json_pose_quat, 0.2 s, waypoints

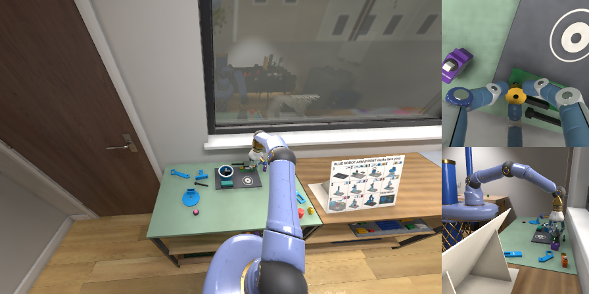R 673 -130 857, 1 0 -100, 16 99 1, 20, tips 0 -18 146, 16 9 146, -16 9 146. Base. Camera 24 144 1623, 74 -6 -66, -8 -100 0
{"arm": {"position": [0.673, -0.130, 0.857], "rotation": [0.006, 0.080, 0.997, 0.003], "gripper": 0.020, "thumb": [0.000, -0.018, 0.146], "index": [0.016, 0.009, 0.146], "middle": [-0.016, 0.009, 0.146]}, "base": [0.000, 0.000, 0.000]}

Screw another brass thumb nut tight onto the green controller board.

{"arm": {"position": [0.674, -0.129, 0.852], "rotation": [0.008, 0.080, 0.997, 0.003], "gripper": 0.005, "thumb": [0.000, -0.011, 0.143], "index": [0.006, 0.003, 0.141], "middle": [-0.006, 0.004, 0.142]}}
